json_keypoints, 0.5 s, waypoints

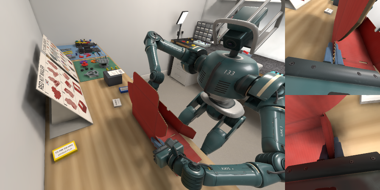R 499 -136 20, 42 -1 -91, -2 -100 0, 10. L 554 85 41, -1 -94 -33, -100 1 1, 2. Base. Camera 797 346 535, -43 -68 -59, -86 50 5
{"right": {"points": [448.2, -134.4, 129.2, 499.0, -120.4, 20.3, 498.4, -150.8, 20.3]}, "left": {"points": [556.0, 198.0, 80.8, 543.3, 84.9, 41.3, 565.7, 84.6, 41.0]}, "base": [0.0, 0.0, 0.000]}

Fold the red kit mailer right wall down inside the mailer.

{"right": {"points": [446.7, -133.6, 124.6, 501.9, -113.8, 17.8, 501.0, -156.3, 17.9]}, "left": {"points": [557.0, 194.2, 80.6, 544.9, 82.1, 38.3, 564.9, 81.9, 38.0]}, "base": [0.1, 0.0, 0.000]}
